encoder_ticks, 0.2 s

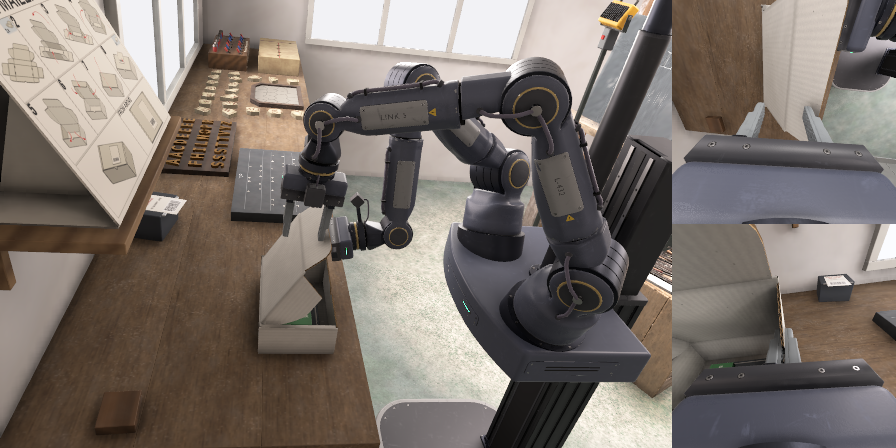R joints -23 61 -7 123 24 -80 -12, 543 -83 967, 98 -2 -22, -2 -100 -2, 2. L joints -36 42 -21 74 -7 68 -69, 544 59 1091, 9 0 -100, -100 1 -9, 55. Torso joints 575. Base. Camera 620 831 1584, -15 -84 -52, -99 10 12
1785,2740,1969,3449,2317,1143,1910,2,1639,2524,1805,2893,1967,2818,1262,55,575,0,0,2048

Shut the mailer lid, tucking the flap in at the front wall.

1783,2737,1971,3446,2328,1149,1905,0,1661,2552,1814,2889,1988,2845,1249,64,575,0,0,2048
